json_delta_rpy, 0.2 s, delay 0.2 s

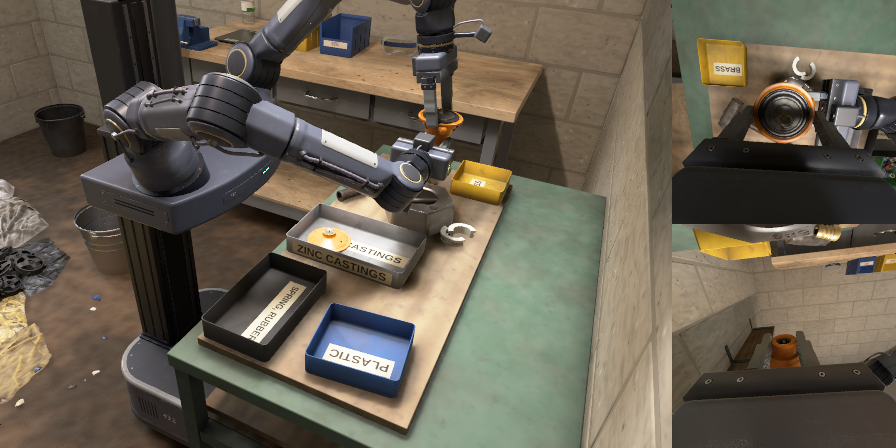R 599 50 1074, 2 100 0, -100 2 0, 34. L 596 51 1132, 21 -1 -98, -4 -100 1, 86. Base. Camera 812 -927 1501, -34 77 -55, 90 43 4

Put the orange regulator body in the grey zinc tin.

{"right": {"position": {"x": 0.0, "y": -6.8, "z": 0.5}, "grip": 0.45}, "left": {"grip": 0.69}}
